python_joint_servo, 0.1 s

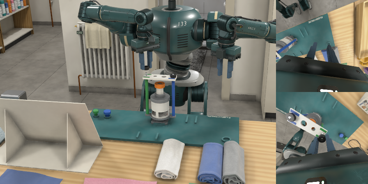R joints 120 23 -99 96 -63 90 -153, 425 -54 272, 1 1 -100, 69 -72 0, 25. L joints 103 56 -82 102 102 -107 -163, 440 274 257, 0 0 -100, 52 85 0, 34. Torso joints 413. Base. Camera 2061 303 886, -89 -22 -40, -22 98 -4
right.servo_j([2.086, 0.401, -1.735, 1.669, -1.100, 1.565, -2.675])
right.gripper.move(0.025)
left.servo_j([1.802, 0.976, -1.432, 1.778, 1.775, -1.861, -2.851])
left.gripper.move(0.034)
torso.move(0.413)
base.move(0.000, 0.000, 0.000)

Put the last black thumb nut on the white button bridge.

right.servo_j([2.072, 0.403, -1.742, 1.682, -1.115, 1.550, -2.667])
right.gripper.move(0.000)
